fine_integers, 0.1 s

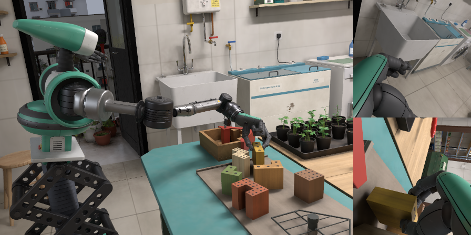R 639 -464 869, -35 -68 -64, 89 -46 0, 24, tips 16 27 124, 24 66 125, 6 66 126, -10 40 61, -21 40 56. L 323 485 1175, 76 -47 -45, -50 -87 7, 96, tips 15 12 123, 21 -106 124, 4 -106 125, -13 -107 122, -28 -104 102. Base. Camera -53 -1352 1324, 38 88 -28, 90 -42 -8
63923,-46438,86894,21379,13101,-9999,2395,1558,2699,12393,2363,6615,12533,605,6572,12558,-973,3986,6118,-2080,3950,5552,32322,48498,117495,23567,-5730,14243,9600,1503,1197,12309,2111,-10564,12424,398,-10618,12530,-1256,-10691,12154,-2815,-10436,10223,0,0,0

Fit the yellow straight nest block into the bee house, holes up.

63855,-46384,90156,21385,13085,-10013,899,1719,4434,11912,2271,5822,12337,554,5610,12224,-982,3997,5990,-2089,3943,5482,32279,48525,117496,23565,-5730,14248,9600,1501,1195,12310,2112,-10562,12425,398,-10616,12531,-1257,-10692,12153,-2816,-10435,10223,13,0,0
